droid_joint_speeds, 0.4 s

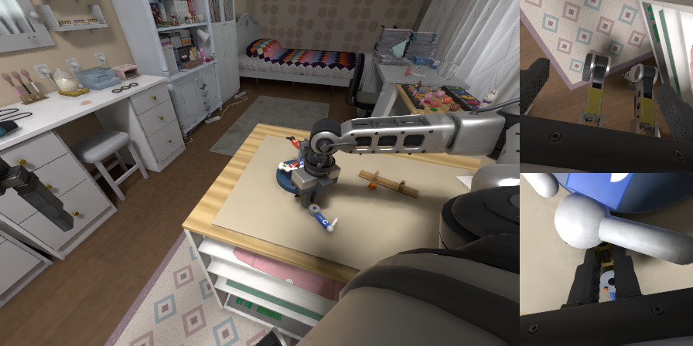R joints 62 86 -78 124 -101 78 48, 320 -358 26, 0 0 -100, -16 -99 0, 14. L joints 111 42 -90 112 -71 97 -108, 378 142 228, 0 0 -100, 0 -100 0, 110. Torso joints 351. Base. Head -34 41. Camera 109 -48 442, 62 -43 -66, -57 -82 0

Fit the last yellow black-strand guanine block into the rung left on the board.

[0.00, 0.00, 0.00, 0.00, 0.00, 0.00, 0.00, 0.78, 0.00, 0.00, 0.00, 0.00, 0.00, 0.00, 0.00, 0.00, 0.000, 0.000, 0.000, 0.000, 0.00, 0.00]
